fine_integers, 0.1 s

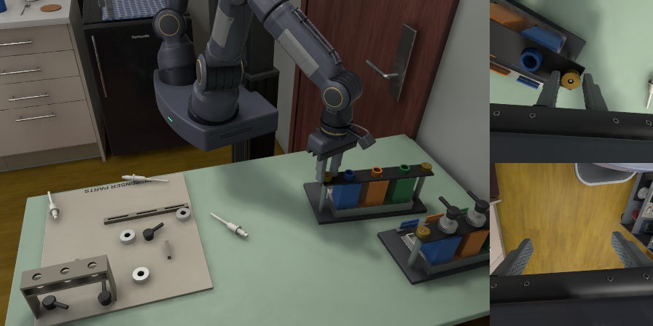R 251 -279 305, 0 0 -100, 0 100 0, 110. L -28 608 134, 1 0 -100, 100 8 1, 32. Base. Camera 510 1196 775, -37 -69 -62, -88 47 1
25052,-27896,30512,0,-31411,0,11000,-2819,60836,13393,21301,22984,78,3156,0,0,0

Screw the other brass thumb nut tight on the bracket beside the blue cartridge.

25041,-27895,30516,0,-31412,-11,11000,-2856,60791,13396,21047,23224,58,2156,4,1,-2
